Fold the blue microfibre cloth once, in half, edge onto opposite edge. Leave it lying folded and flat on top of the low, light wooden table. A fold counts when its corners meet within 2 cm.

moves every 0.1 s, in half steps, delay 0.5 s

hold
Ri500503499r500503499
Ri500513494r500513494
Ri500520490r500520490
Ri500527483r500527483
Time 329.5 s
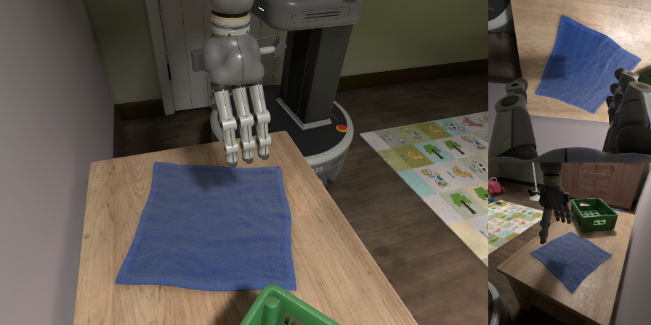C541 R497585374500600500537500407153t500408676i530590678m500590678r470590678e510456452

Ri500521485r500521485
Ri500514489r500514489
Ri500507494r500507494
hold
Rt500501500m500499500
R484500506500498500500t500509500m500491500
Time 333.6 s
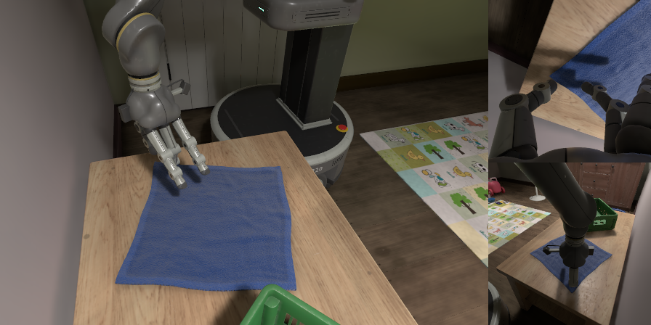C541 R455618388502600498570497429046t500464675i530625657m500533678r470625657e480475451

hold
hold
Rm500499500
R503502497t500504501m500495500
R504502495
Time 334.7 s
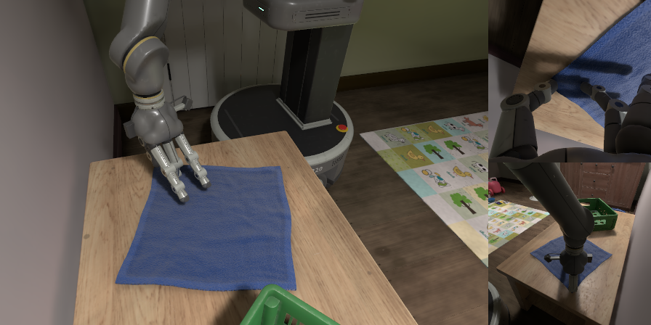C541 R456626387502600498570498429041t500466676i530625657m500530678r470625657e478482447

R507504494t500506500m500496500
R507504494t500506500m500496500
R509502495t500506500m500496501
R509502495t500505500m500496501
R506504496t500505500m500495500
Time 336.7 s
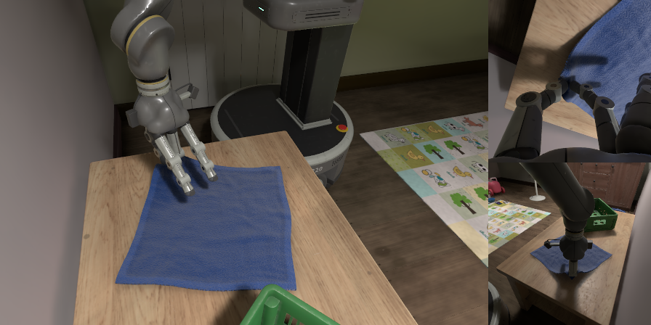C541 R461616382502600498570497429002t500485678i530622659m500510680r470622659e483476448

R527478488500482500500i500493504m500480491r500493504
R541468481500472500500t500513494i500493504m500481491r500493504e526480496
R551462479502466501500t500513495i500494503r500494503e530478496
R556460479501464503500i500495502m500482492r500495502
R556464483499464502500t500512495i500496501r500496502
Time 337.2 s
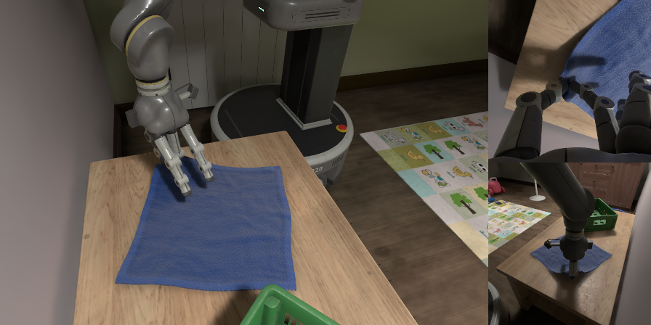C541 R461616382502600498571497429001t500485677i530609669m500509680r470609669e483476448

R560470489500464500500i500496501r500496501
R562476499502464501500i500497501r500497501
R564482509502464501500
R568486515500466500500
R564496518500466500500
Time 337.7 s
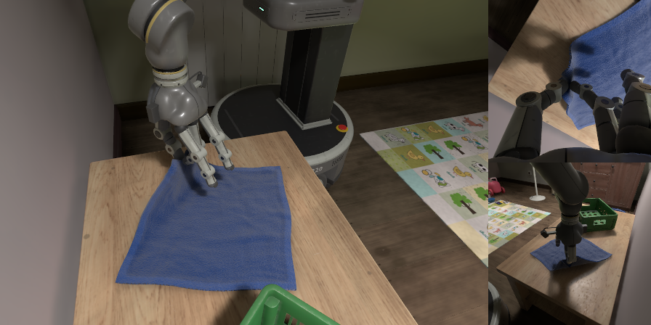C541 R472607378501600499587498451001t500485677i530599675m500509680r470599675e489471448

R563508522500464500500
R557522524500464500500
R555532525500464500500
R547544523502464501500
R538550517502466501500m500483492
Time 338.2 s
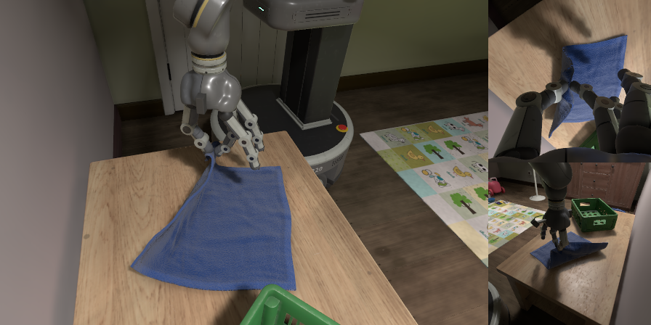C541 R490601378501600499599499483001t500485677i530594676m500509680r470595676e495464450

R528546510500472500500
R518536508500478500500
R509518504500488500500
R504506502
hold
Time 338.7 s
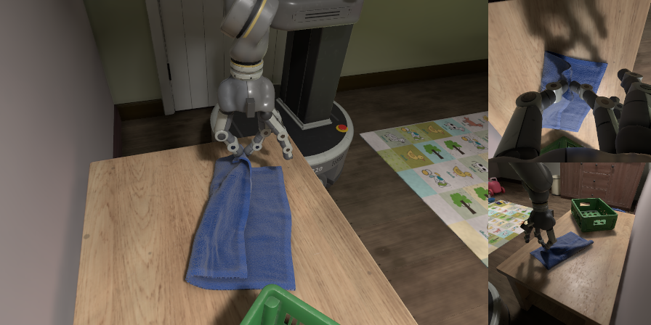C541 R504607384500600500599500515001t500485677i530594676m500509680r470595676e498464448

hold
hold
R511506500
R524512500500502500500
R528514502
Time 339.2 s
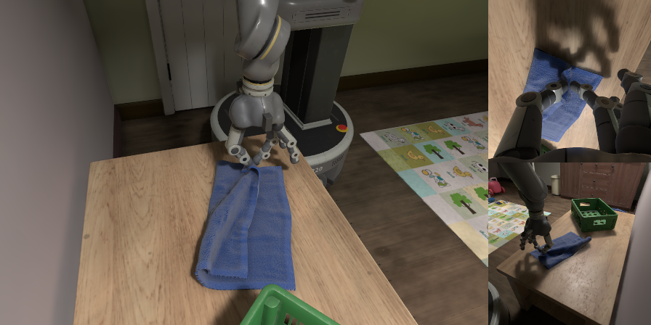C541 R510616386500600500594500534001t500485677i530594676m500510680r470595676e499468445

R523510502500502500500
R514506502
hold
R500500500
hold
Rt500511495i500501500
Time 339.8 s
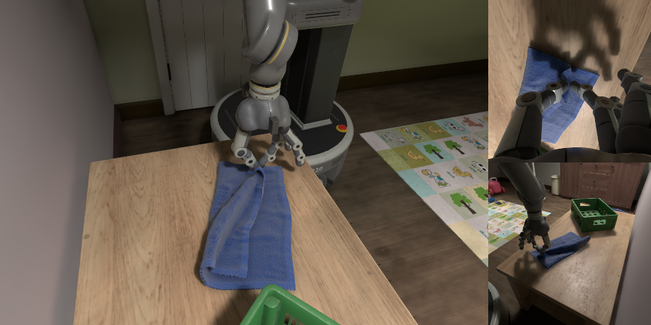C541 R514618386500600500594500533001t500485677i530594676m500510680r470595676e501469443

Rt500504497i500508497m500493495r500508496
Rt500490499i500517491m500510498r500517491
Rt500480499i500521487m500522498r500522487
Rt500479500i500516489m500524500r500517489
Rt500486500i500515489m500516500r500514489
Rr500509493
hold
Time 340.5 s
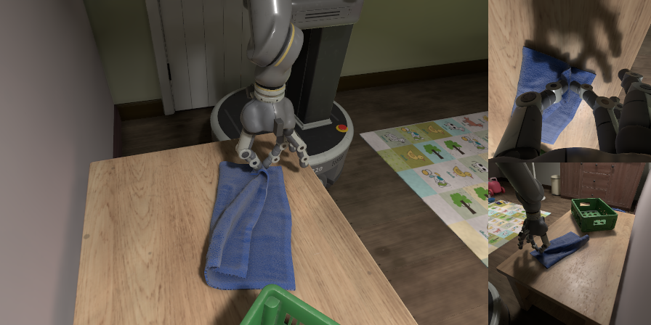C541 R516619386500600500594500533002t500485677i530597675m500510680r470596675e502470442

hold
Ri500501499
hold
hold
R500496500i500502498
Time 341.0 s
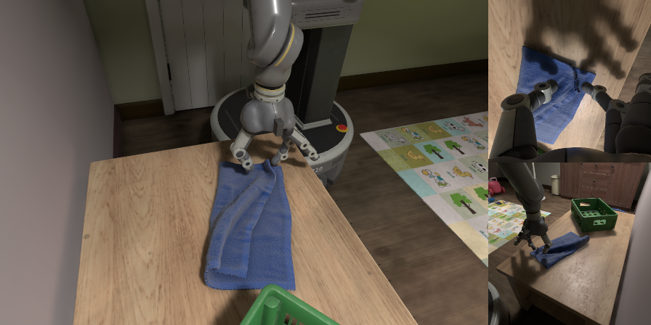C541 R516619386500600500594500533044t500465676i530622659m500533678r470621660e502470442

R499474497
R498452490498502499500
R496452465497512501500
R493464438499522502500
R491478413497528501500
R488486400496532500500
R488496396497534501500
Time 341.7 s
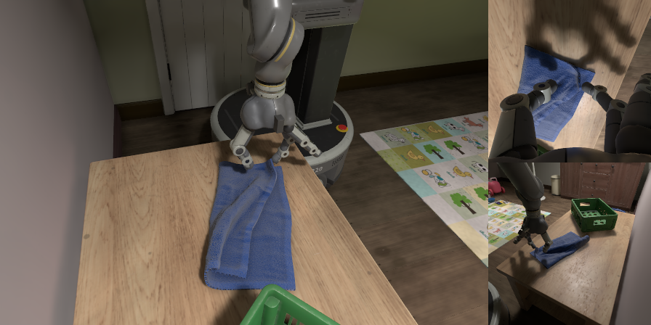C541 R515615386500600500595500533046t500464676i530623659m500534678r470625657e502468443

R487500393497536501500
R487504393495534502500
R488508396495532502500
R488510405495530502500
R489512412495526502500
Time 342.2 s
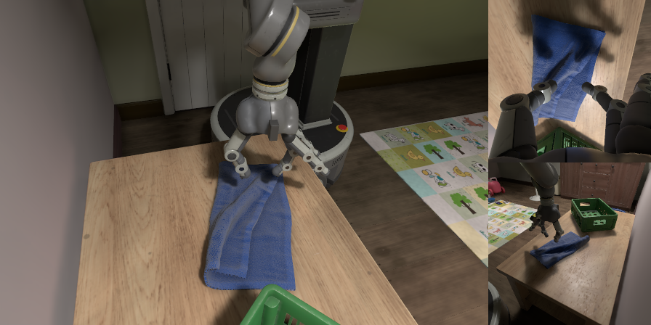C541 R513608365499600498600501509046t500464676i530623659m500534678r470625657e504471440

R491512422495524502500
R494512431495520502500
R493508453497514503500
R496504479497506501500
hold
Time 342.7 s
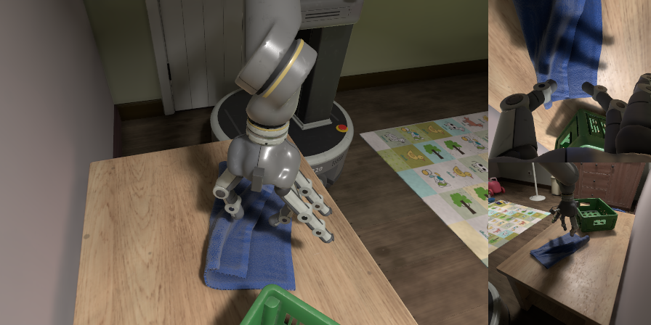C541 R510609337497600496597502477046t500464676i530623659m500534678r470625657e510492428

hold
hold
R497522497
R495544496
R492552499
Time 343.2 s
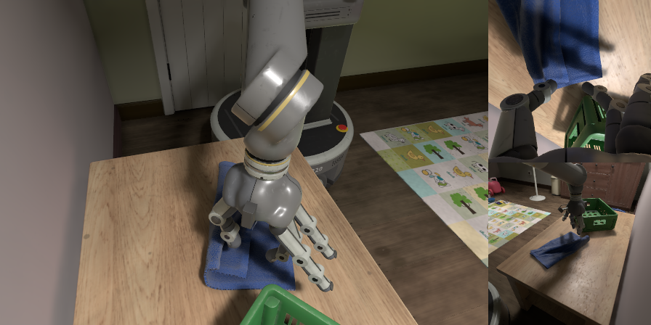C541 R508612324496600495593502464046t500464676i530623659m500534678r470625657e516512421

R487538499
R483526499
R481520498
R480516500
R482514501
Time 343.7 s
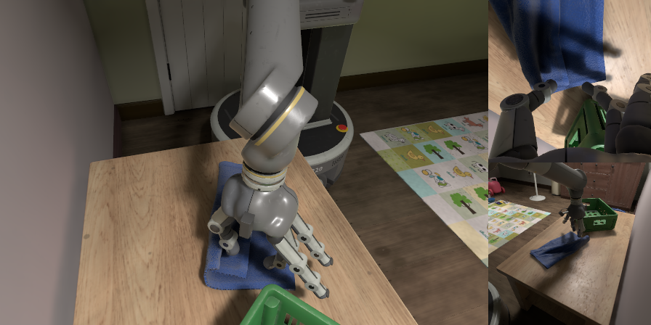C541 R508618323496600495593502464046t500464676i530623659m500534678r470625657e516516421

R487506499
R496502500
hold
hold
R495500502t500505500i500502498m500495500
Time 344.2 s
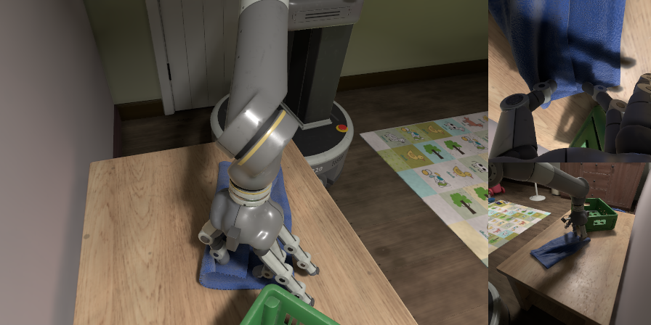C541 R503625323496600494593502464046t500464676i530623659m500534678r470625657e515524420

R492500503
R492500503t500505500
R494500504t500505500m500495500
R492500503t500505500
R492500503t500505500m500495500
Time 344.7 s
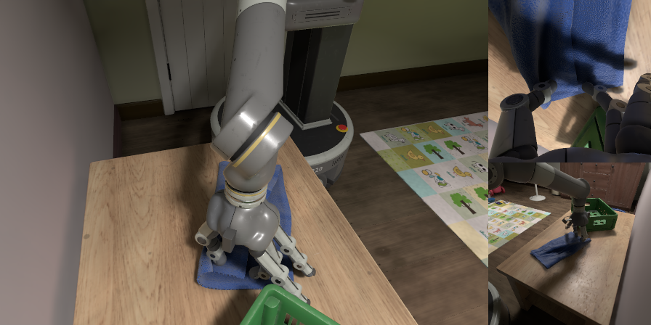C541 R502625323496600494593502464046t500464676i530623659m500534678r470625657e514525420

R492500503t500505500m500495500
R492498503t500505500
R492500503t500505500m500495500
R492500503t500505500m500495500
R492498503t500504500m500495500
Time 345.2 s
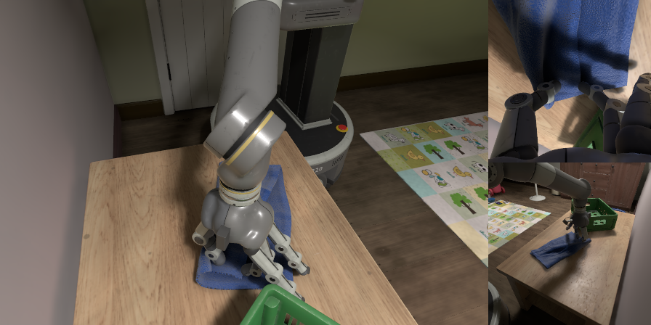C541 R499625324495600494593502464031t500473676i530622659m500526678r470625657e513524421

R492498503t500504500m500495500
Rt500504500m500495500
Rt500504500m500495500
R499500502t500504500m500495500
R499496502t500504500m500495500
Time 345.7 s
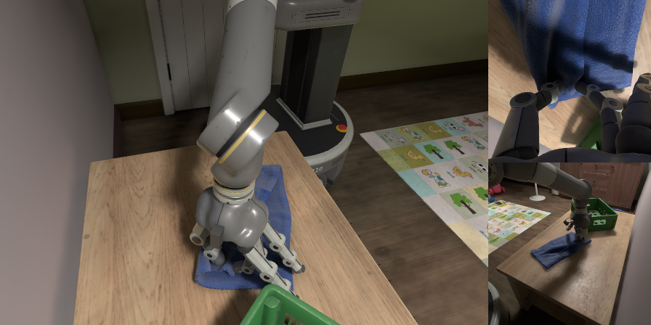C541 R497625325496600494593502464016t500480675i530622659m500519678r470625657e511523421

R497482501t500505500m500494500
R495466502t500505500m500494500
R494458504t500506499m500493499
R494462504t500505498m500493497
R497478501t500509496i500499500m500486494r500497502
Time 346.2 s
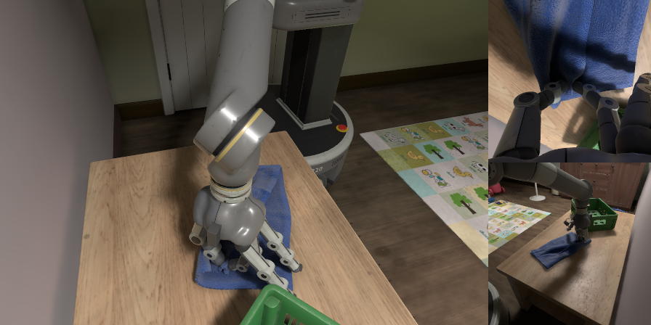C541 R496625325495600494593502464006t500484676i530622659m500514678r470625657e510522421

Rt500513494i500495504m500481491r500493506
Ri500493506r500493506
Ri500494505r500492506
R504498500i500495503r500492506
R520498494498494499500t500512495i500496503m500482492r500492506
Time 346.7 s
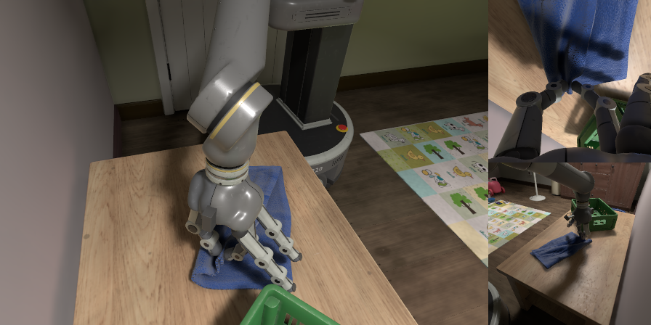C541 R495616325495600494593502464003t500485677i530622660m500512680r470625657e509515422

R541496488496488498500i500498501r500492505
R558496482496484498500m500483493r500492505
R566496479496482498500t500511496r500493504
R559496480496484498500i500497502r500493504
R546496486496488498500i500495503r500494503
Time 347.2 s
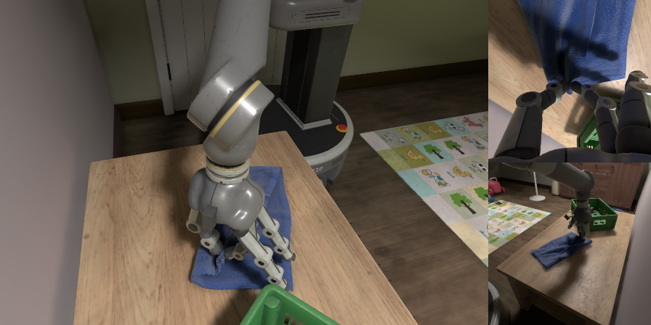C541 R496616325496600494594502465002t500486677i530609670m500512679r470613666e509514422

R525498494
R507500499498498499500m500484493r500496502
R500500500i500498501r500496501
Ri500498501r500497501
Ri500498501r500497501
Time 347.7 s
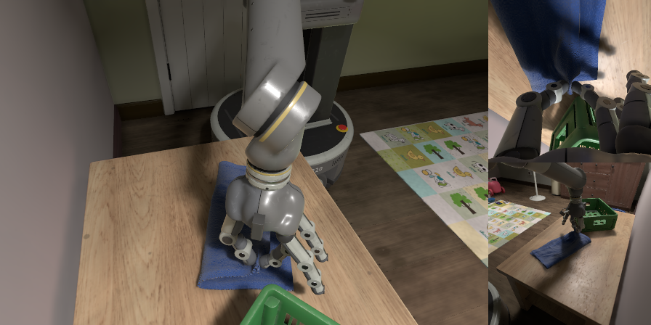C541 R511615320498600490598500479003t500486677i530607671m500512679r470602673e515515421

Ri500498501
R504502500501500498500i500498501
R512508497i500498501
R520516494503500499500i500498501
R521516492
R515512496502500501500i500498501
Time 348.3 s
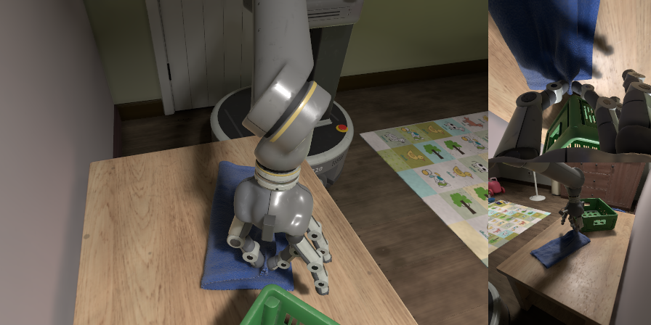C541 R514615320499599489598499481003t500486677i530602674m500512679r470595676e516514421

R507504499
hold
hold
hold
Ri500499500
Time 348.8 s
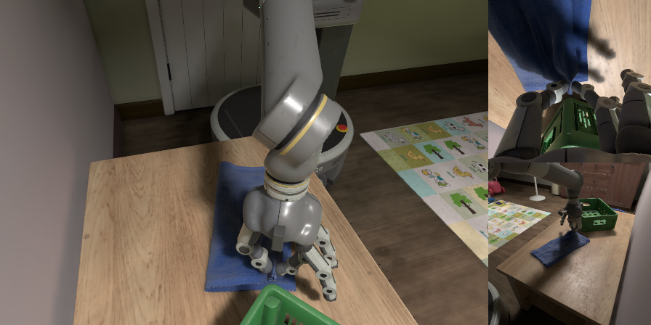C541 R518618319500600491598498481003t500486677i530599675m500512679r470594676e519521420

Rt500510496r500501500
Rt500503498i500507496m500493496r500508496
Rt500489499i500517490m500509498r500519489
Rt500480499i500521486m500520499r500522487
Rt500479499i500519486m500522499r500519487
Ri500513490m500515500r500513490
Rt500493500m500506500
hold
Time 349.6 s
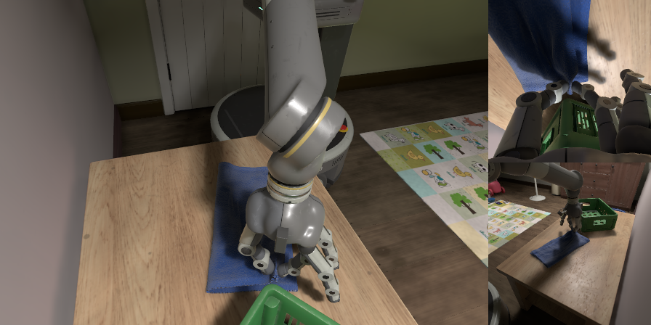C541 R518619318499600491598499481004t500485677i530601673m500512679r470599674e520522419

Rr500503497
hold
Rr500502498
hold
R500494500r500504496
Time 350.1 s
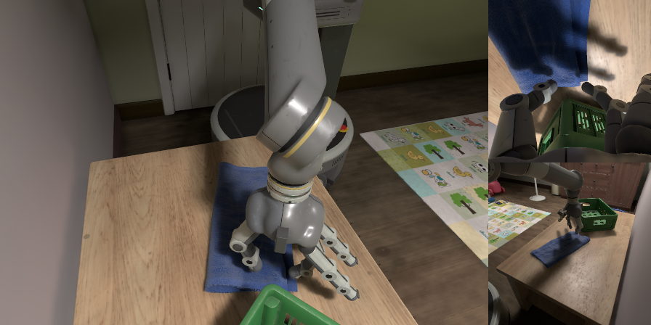C541 R518619318500600491598499481046t500464676i530625657m500533678r470622659e520522419

R500474500
R501450503
R502432514r500504496
R506424525
R512420541
R517424554
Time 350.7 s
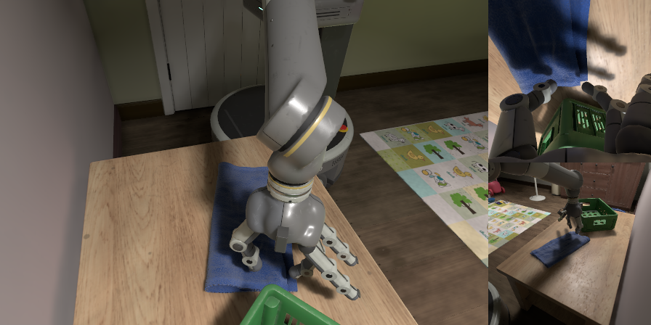C541 R518618318499600491598499481046t500464676i530625657m500533678r470622659e520522419

R516434553
R512448541
R507472523
hold
hold
